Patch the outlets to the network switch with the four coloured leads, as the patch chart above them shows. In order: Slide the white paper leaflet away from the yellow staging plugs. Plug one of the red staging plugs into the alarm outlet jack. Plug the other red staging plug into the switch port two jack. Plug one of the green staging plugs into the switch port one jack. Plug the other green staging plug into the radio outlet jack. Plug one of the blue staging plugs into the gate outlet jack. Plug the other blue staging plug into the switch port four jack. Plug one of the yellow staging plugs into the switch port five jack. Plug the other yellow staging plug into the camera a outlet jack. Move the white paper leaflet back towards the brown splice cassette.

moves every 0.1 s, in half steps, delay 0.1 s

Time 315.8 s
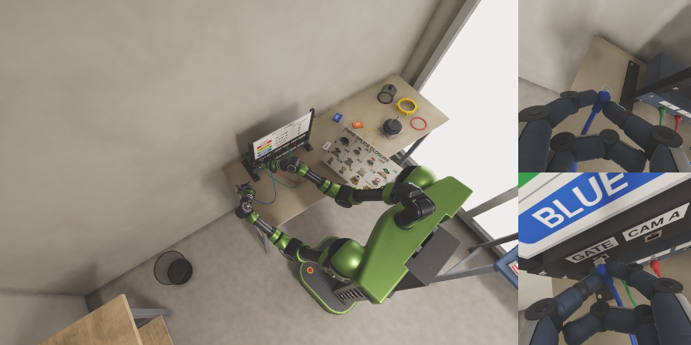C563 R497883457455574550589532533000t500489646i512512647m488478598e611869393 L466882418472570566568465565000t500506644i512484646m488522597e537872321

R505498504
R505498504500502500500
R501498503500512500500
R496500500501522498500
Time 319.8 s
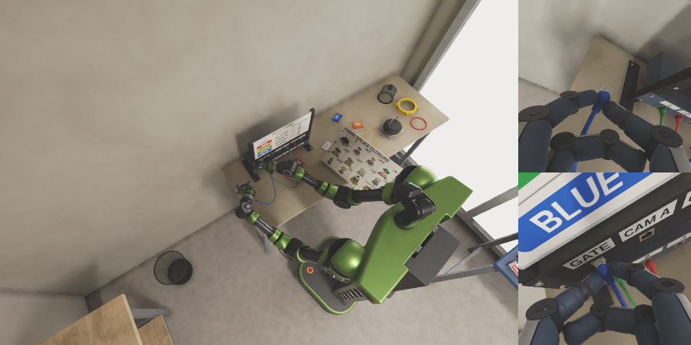C563 R497883458467574558594528518000t500490646i512513648m488478598e608867392 L466882418472570566568465565000t500506644i512484646m488522597e537872321

hold
R499500502500504500500
hold
hold
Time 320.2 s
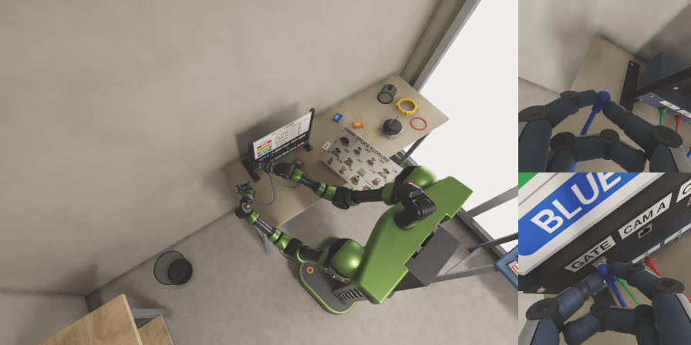C563 R496883458472574561595528510000t500490646i512513648m488478598e606866391 L466882418472570566568465565000t500506644i512484646m488522597e537872321

hold
R500500504
R498500508499498502500
R497500510
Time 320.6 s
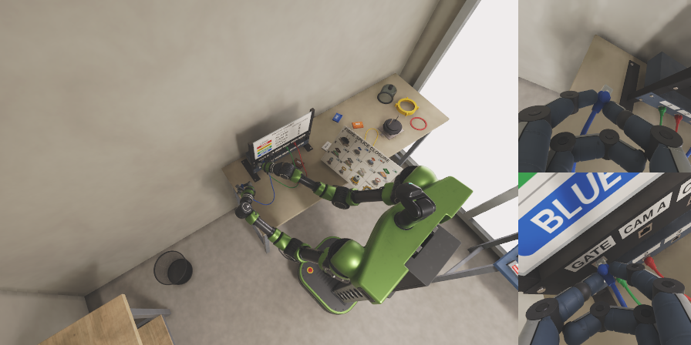C563 R496883458472574561595528510000t500491646i512513648m488478598e605866391 L466882418472570566568465565000t500506644i512484646m488522597e537872321

R497502512
hold
R497504510
R498502508
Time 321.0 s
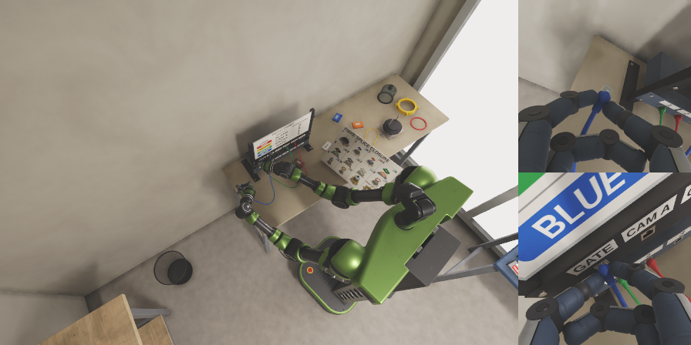C563 R495883459471574561595529510000t500491646i512513648m488478598e605865391 L466882418472570566568465565000t500506644i512484646m488522597e537872321

hold
hold
hold
hold
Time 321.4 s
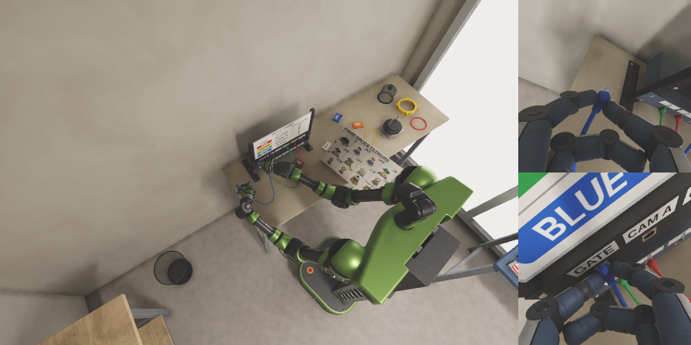C563 R495883459471574561595529510000t500491645i512514648m488478598e605865392 L466882418472570566568465565000t500506644i512484646m488522597e537872321

R504500502
R504500500
R505500498
hold
hold
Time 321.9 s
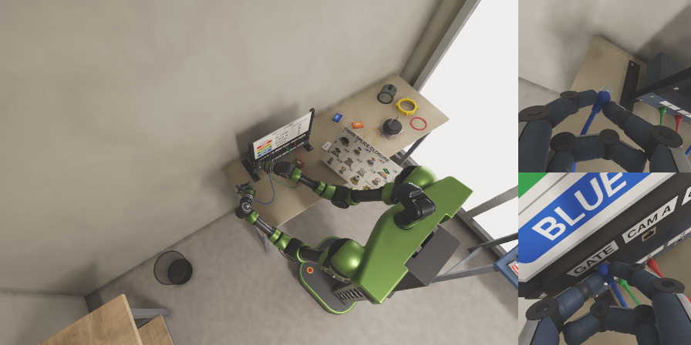C563 R495883459471574561595529510000t500491646i512513648m488478598e605866391 L465882418472570566568465565000t500506644i512484646m488522597e537872321

hold
Rt500494500i500511500
Rt500491500i500517500
Rt500490499i500516499
R503498499t500495500i500509500
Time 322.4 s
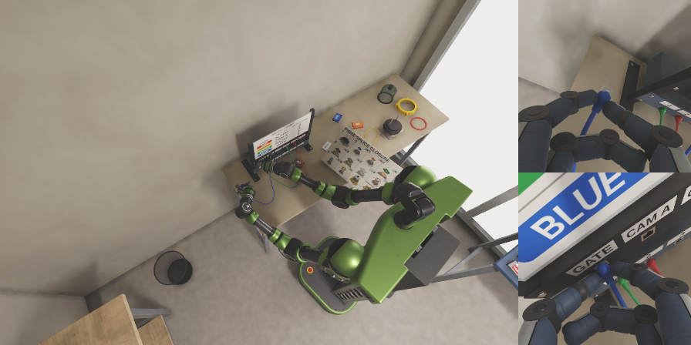C563 R495884459471574561595529511000t500486646i512519647m488478598e605866391 L465882418472570566568465565000t500506644i512484646m488522597e537872321

Rt500501500i500498500
Rt500506502i500493501
Rt500510501i500493500
Rt500505501
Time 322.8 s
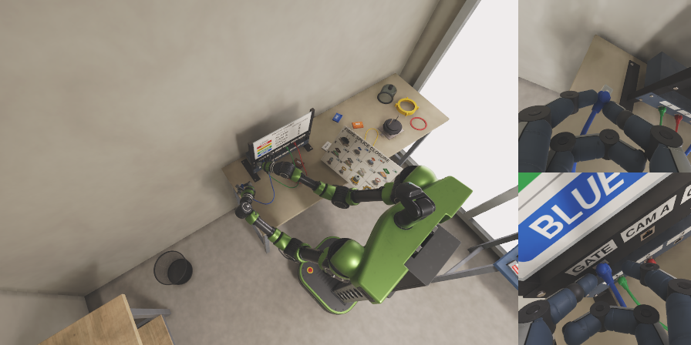C563 R495884459471574560595529511000t500484646i512525648m488478598e605866391 L466882418472570566568465565000t500506644i512484646m488522597e537872321

Rt500501499
Rt500498498
Rt500497497
Rt500497497
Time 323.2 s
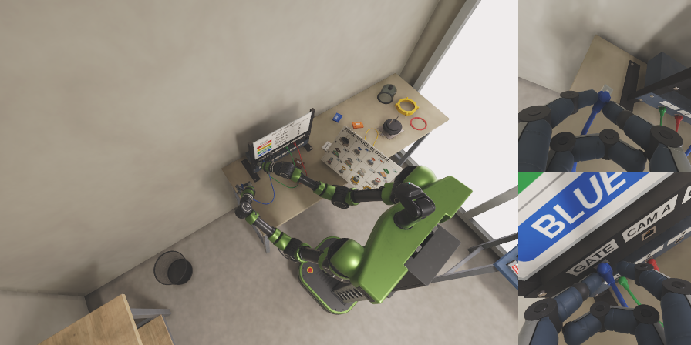C563 R495884459471574560595529511000t500488646i512521647m488478598e605866391 L465882418472570566568465565000t500506644i512484646m488522597e537872321

Rt500499500
R504496497t500501501
R510488489
R515474478i500500499
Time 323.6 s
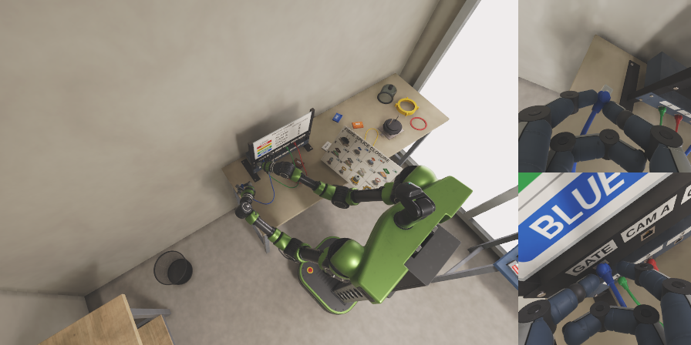C563 R495884459471574560595529511000t500486644i512521647m488478598e605866391 L466882418472570566568465565000t500506644i512484646m488522597e537872321

R526450459t500501501
R536430444501500503500
R539410441503500508500
R540398450506500514500
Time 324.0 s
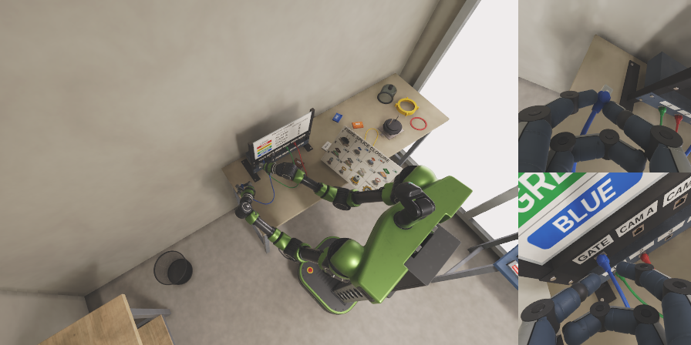C563 R499876453470574561595529511000t500487646i512521646m488478598e608868388 L465882418472570566568465565000t500506644i512484646m488522597e537872321

R540388468508500520500
R543386485510502525500 L503498499499500502500
R554388504511504528500
R566396516512508526500
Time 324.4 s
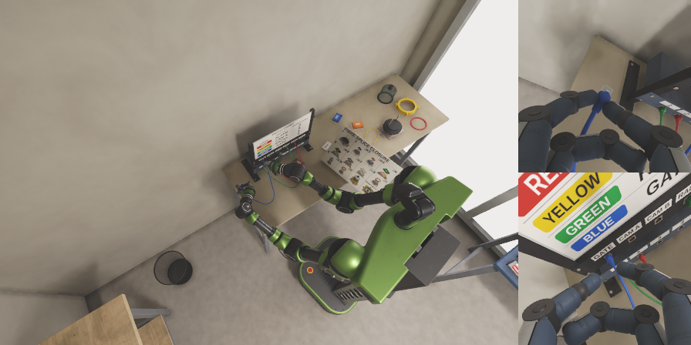C563 R505857446463567564591539512000t500488646i512521646m488478598e612871385 L465882418472570566568466565000t500506644i512484646m488522597e537872321

R576402530513510524500
R584410538511512523500
R587416544509514522500
R590420548510516520500
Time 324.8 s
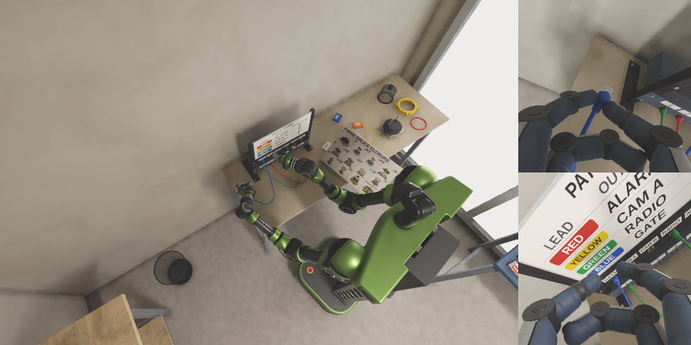C563 R518839450456556570585552511000t500488646i512521646m488478598e617874386 L466882418472570566568466565000t500506644i512484646m488522597e537872321

R588422547511516519500
R583426545512516517500
R566440534509514513500
R549456523506510510500
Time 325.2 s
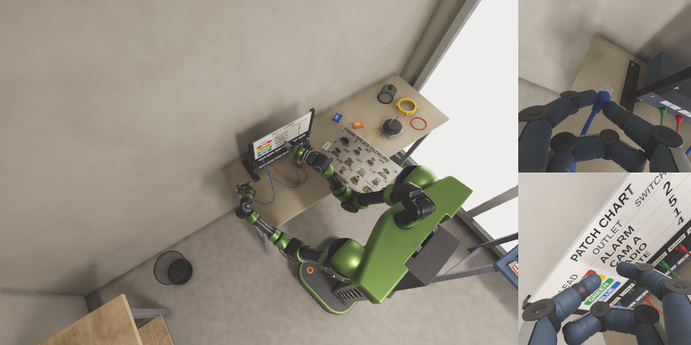C563 R533825459457546577579561507000t500488646i512521646m488478598e621875388 L466882418472570566568466565000t500506644i512484646m488522597e537872321

R527476513
hold
R504496500
hold
